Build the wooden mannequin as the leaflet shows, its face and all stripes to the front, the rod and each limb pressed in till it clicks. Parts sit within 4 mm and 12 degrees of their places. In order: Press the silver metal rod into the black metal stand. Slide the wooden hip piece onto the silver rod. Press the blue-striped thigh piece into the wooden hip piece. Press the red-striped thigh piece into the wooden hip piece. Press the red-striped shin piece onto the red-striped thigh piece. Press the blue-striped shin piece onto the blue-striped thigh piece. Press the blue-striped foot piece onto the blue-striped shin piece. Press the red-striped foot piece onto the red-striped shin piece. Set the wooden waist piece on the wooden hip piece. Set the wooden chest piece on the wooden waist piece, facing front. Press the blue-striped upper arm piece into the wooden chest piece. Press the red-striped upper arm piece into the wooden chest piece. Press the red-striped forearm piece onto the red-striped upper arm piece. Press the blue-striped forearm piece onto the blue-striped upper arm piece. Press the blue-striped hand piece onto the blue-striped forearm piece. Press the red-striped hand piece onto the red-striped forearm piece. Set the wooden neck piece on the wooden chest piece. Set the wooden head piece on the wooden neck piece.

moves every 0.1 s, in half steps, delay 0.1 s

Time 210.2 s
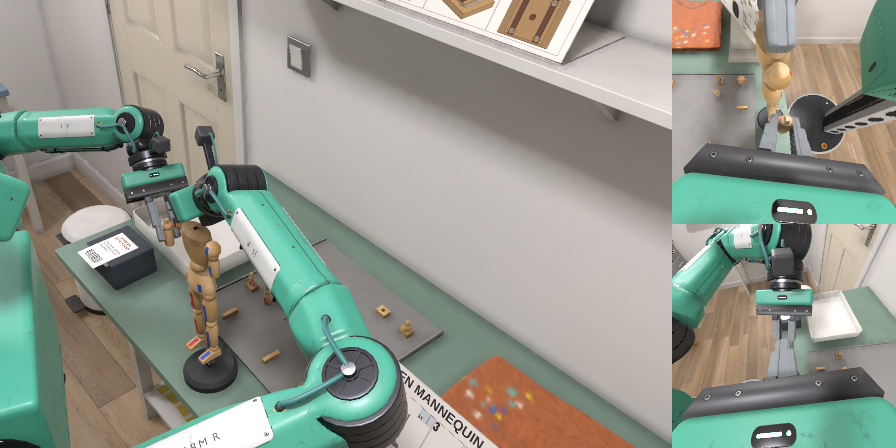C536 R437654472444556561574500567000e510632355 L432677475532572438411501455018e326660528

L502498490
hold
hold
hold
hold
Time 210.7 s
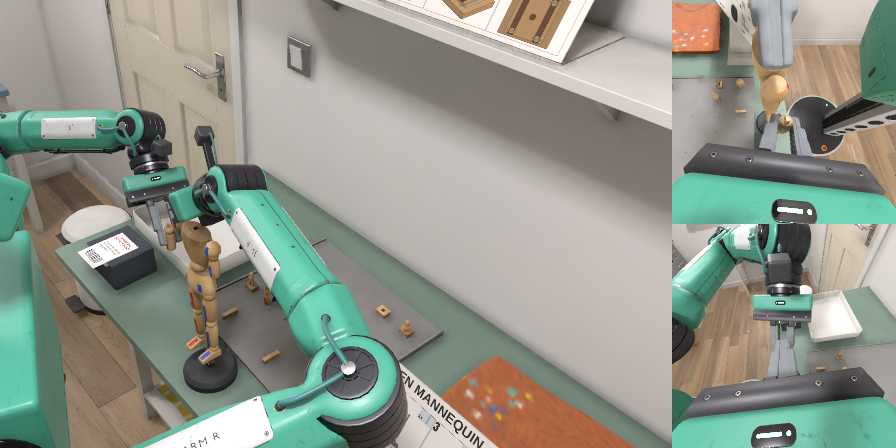C536 R437654472444556561574500567000e510632355 L433677473532571438411501455018e327659529

hold
R498504496499500498500 L515498489500498500500
R496510497 L528498480500496500500
R496510497499498498500 L534498478500496500500
R498508496 L527498483
R498504496502498499500 L515496489499498498500
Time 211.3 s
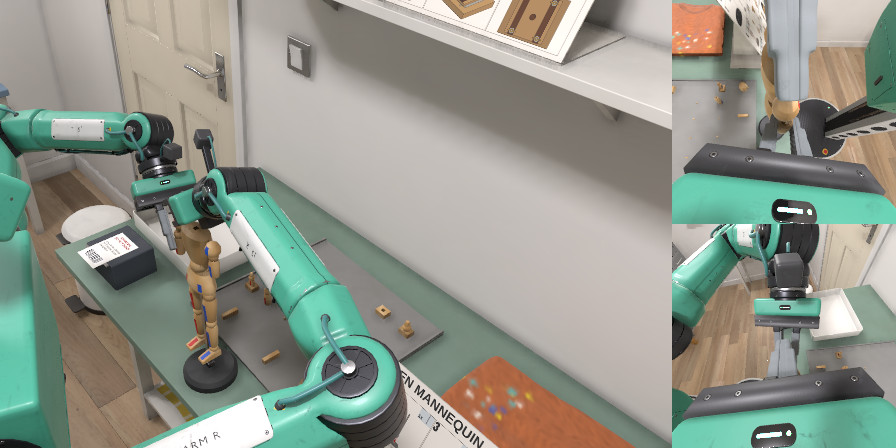C536 R437656472444557560573500568000e510632355 L438677470533571438412501453018e333659531

hold
hold
hold
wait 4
L498496496
L500494496
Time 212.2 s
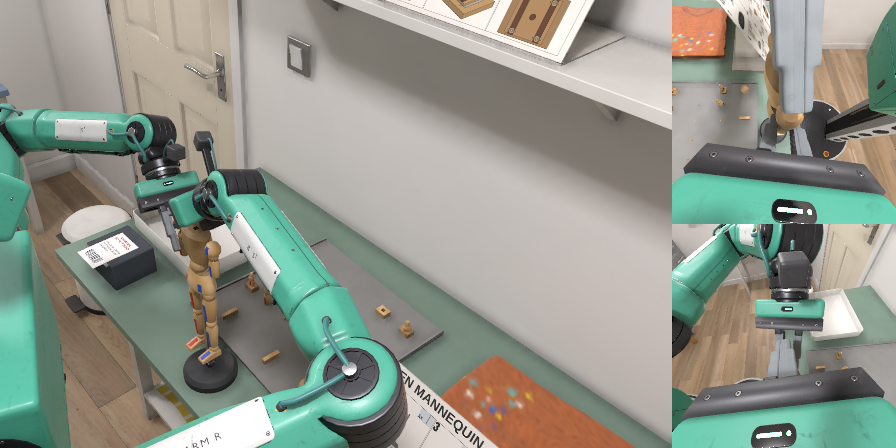C536 R437657472444556561573499568000e510633355 L440677469534571438412501452018e335658532

R498500496 L499492498
R498502496 L500490500
R498506496 L499488498
R498506496 L498490496
R499504498 L498494496
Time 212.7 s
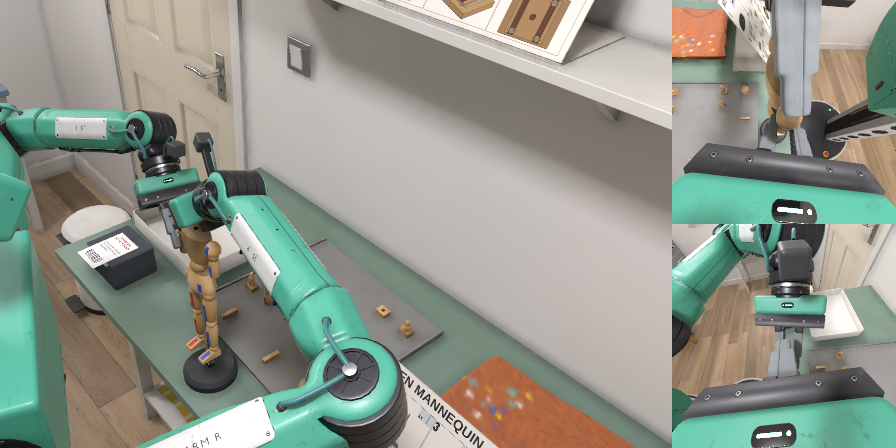C536 R437658472444556561573499568000e510633355 L440675469534571438412501452018e336658532

L498496496
R498500496
hold
hold
L498494496
R499500498 L499490498
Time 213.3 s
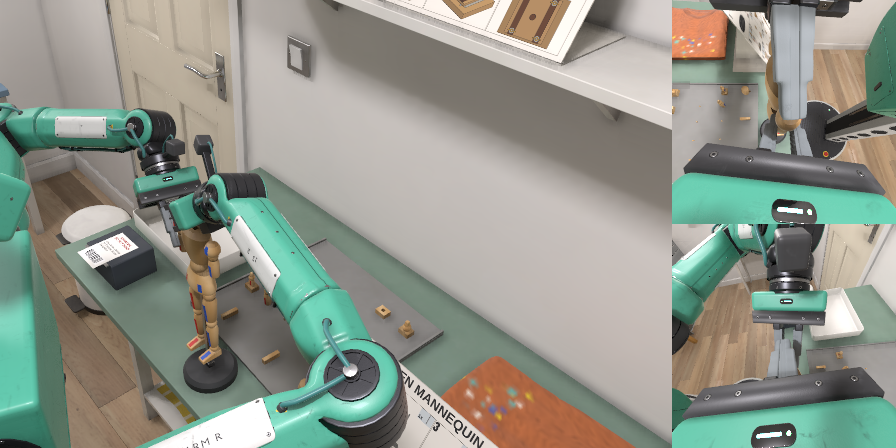C536 R437658472444556561573499568000e510634355 L440675469534571438412501452018e336658532

R499504498 L499488498
R498506496498500501500 L500490496
R498508496498500501500 L498490496500500500500
hold
hold
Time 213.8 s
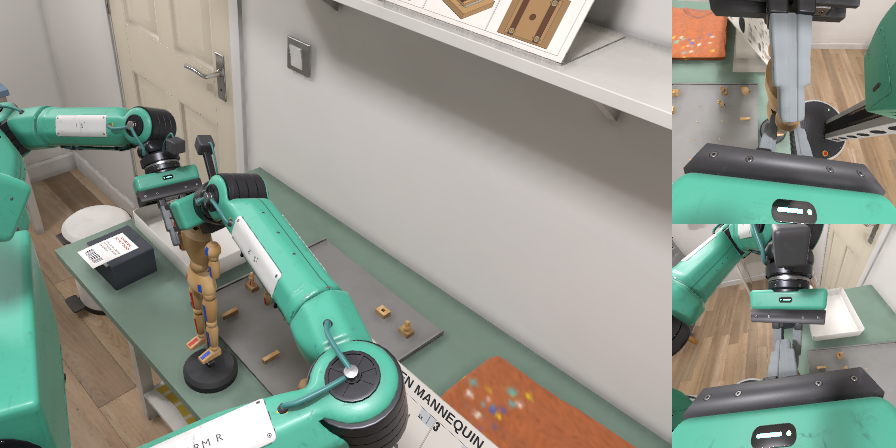C536 R437658472443556561573500568000e510634355 L440674469534571439412501452018e336658533

hold
L499490498
R496512497
hold
hold
L497488499
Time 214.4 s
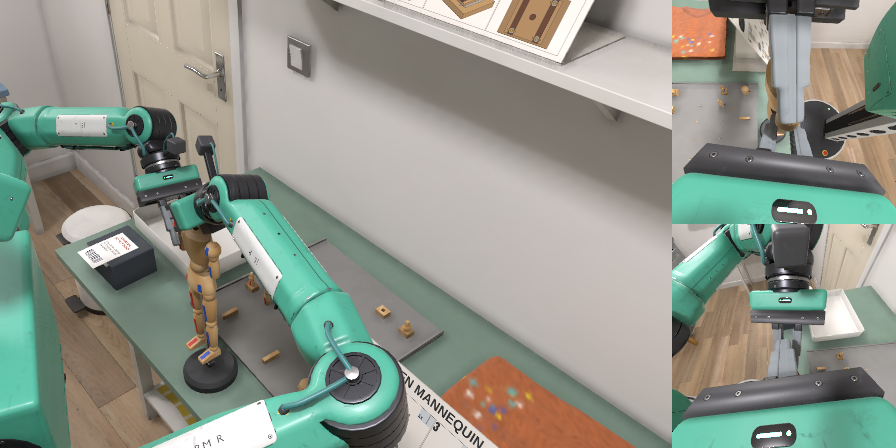C536 R437658472443555561573500568000e510635355 L440674469534572439412501452018e337658533

hold
hold
R497504495 L499494498
R497494495 L499498498
R496482497 L497502499
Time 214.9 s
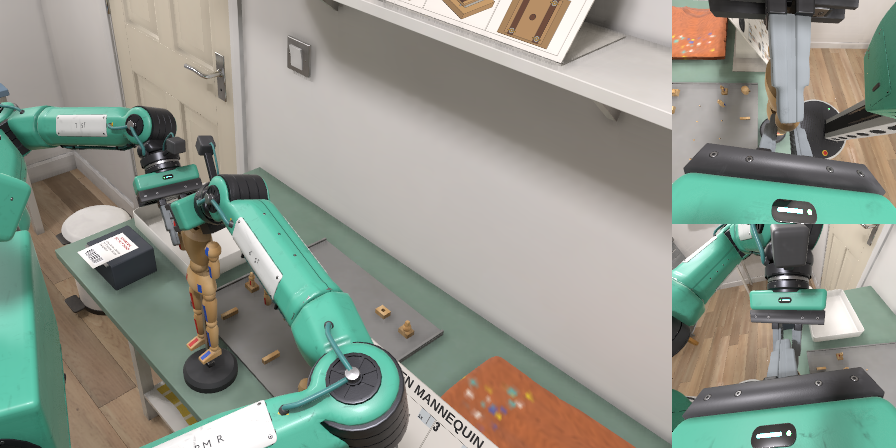C536 R437658472443555561573500568000e510635355 L440674469534571439412501452018e337658533

R496470497 L497506499
R498476496
hold
R499498498
hold
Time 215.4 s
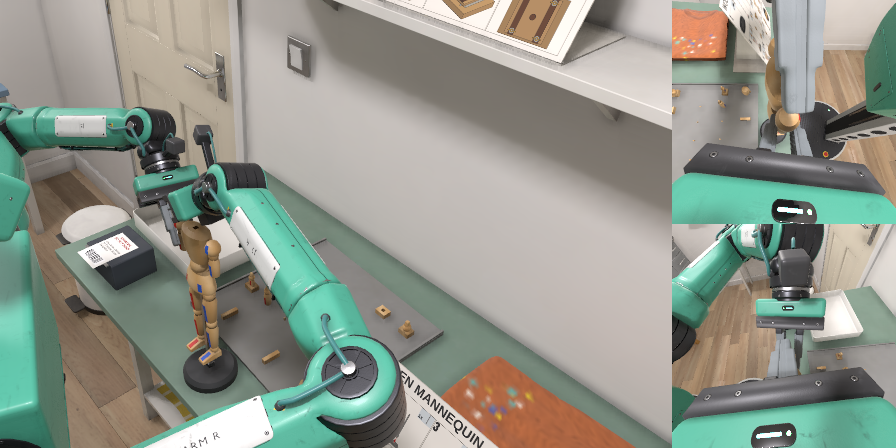C536 R437654472444556560573500568000e510632355 L440674469535571438412501452018e336658532

hold
hold
hold
hold
L498496496
L498494496500502500500
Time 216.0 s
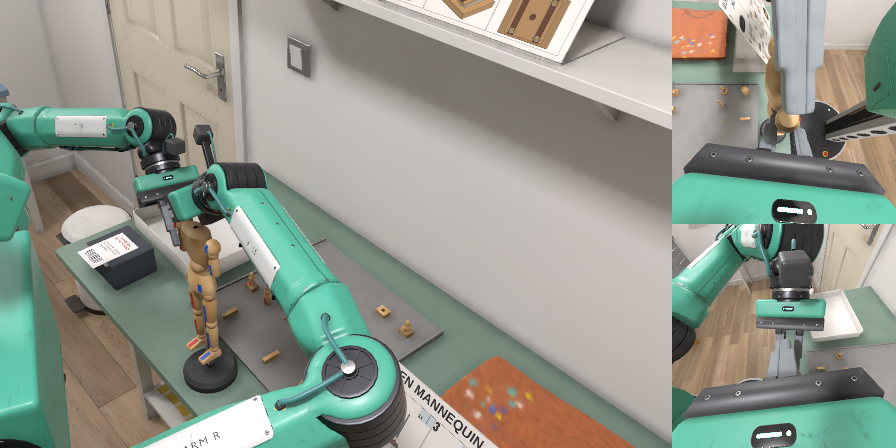C536 R437654472444556560573500568000e510632356 L440674469534571438412501452018e336658532

L501494497500504500500
L501494497500502500515
hold
hold
hold
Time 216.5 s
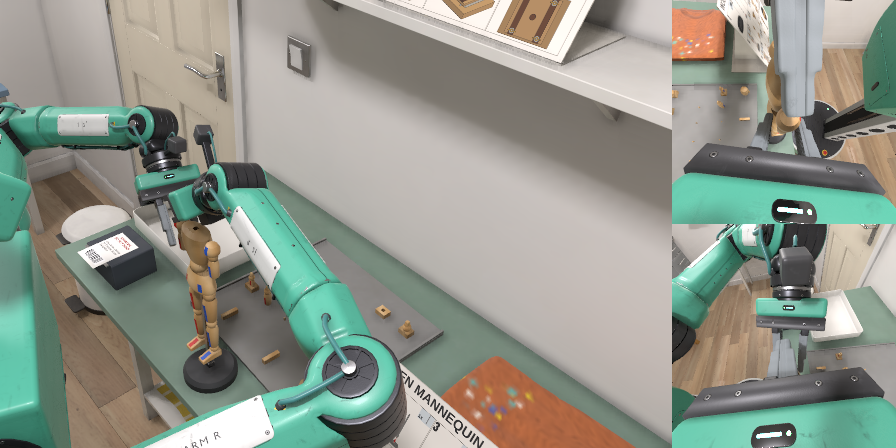C536 R437654472444556560573500568000e510632356 L440673469533571438411500454033e337658533

hold
hold
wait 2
L489498514
L480500534
L478502543499498498500
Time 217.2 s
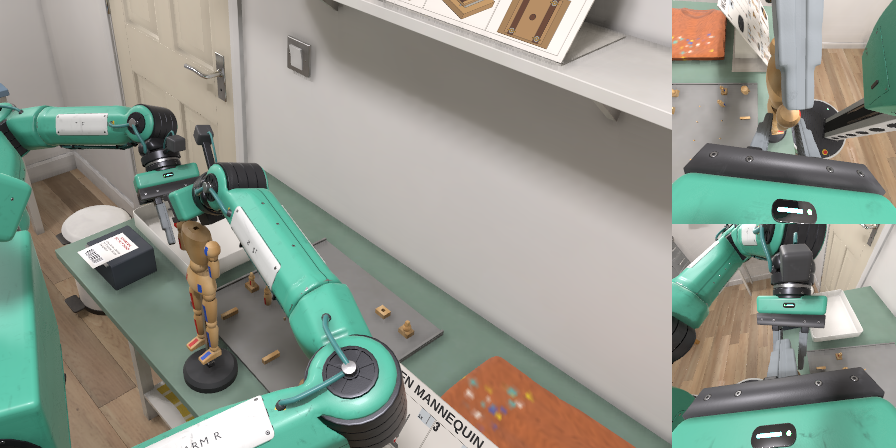C536 R437654472444556560573500568000e510632356 L438674473533571438412501453033e333658531

L486508544
L503524543496496497500
L520544543496494497500
L539564541494492496500
L550574541493492494500
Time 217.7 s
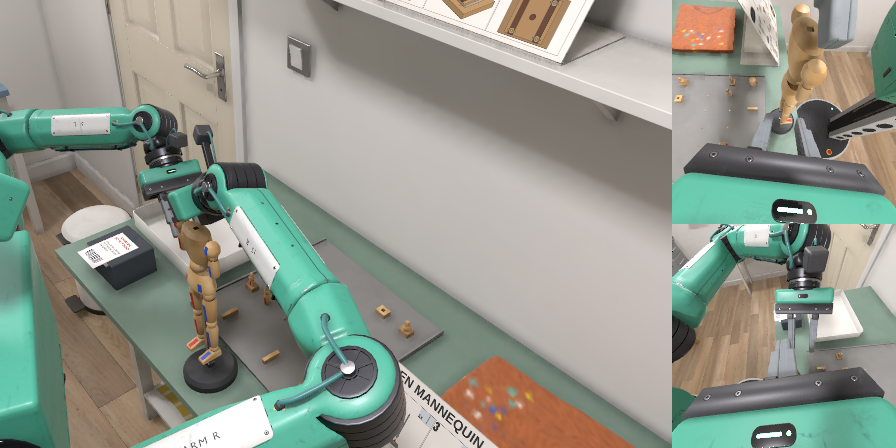C536 R437654472444556560573500568000e510632356 L439681484537568437413501450033e328659529

L556580540493492494500
L558582539493492494500
L558582539492490493500
L559582541492490493500
L558580543493490494500e553508519
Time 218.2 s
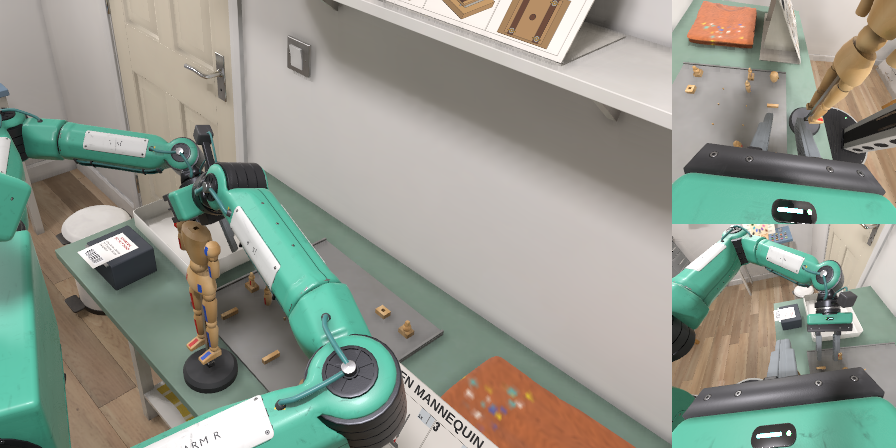C536 R437654472444556560573500568000e510632356 L456704496546560435417501444033e338661533

L558580543493490494500e560508518
L557578542492492493500e561512518
L555580541492492493500
L547576535493492494500
L535572523494492496500
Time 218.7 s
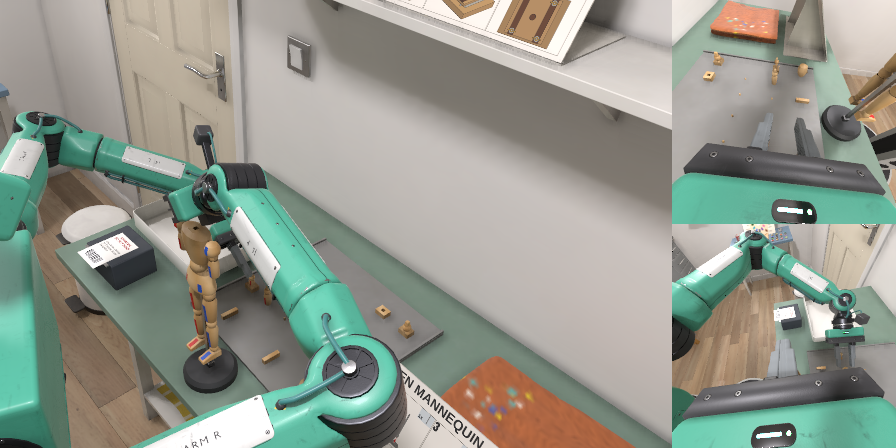C536 R437654472444556560573500568000e510632355 L469724507553553434421501438033e351664536

L521556512496494497500
L509542505499496498500
L502520499499498498500
hold
L499498498
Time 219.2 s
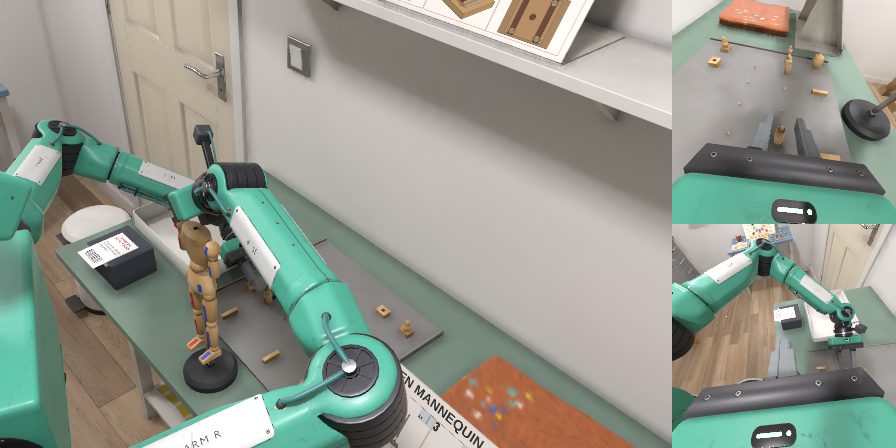C536 R437654472444556560573500568000e510632355 L473736509556550434423501436033e358669537

L499498498
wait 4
L499510498
L502526499
L502536499
L499536498
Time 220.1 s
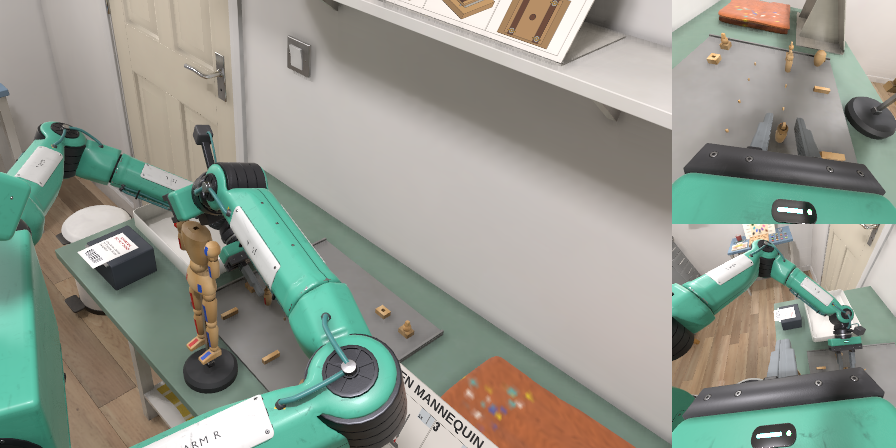C536 R437654472444556560573500568000e510632355 L474741510556550434423501436033e360671537

L497528499
L499520498
hold
hold
hold
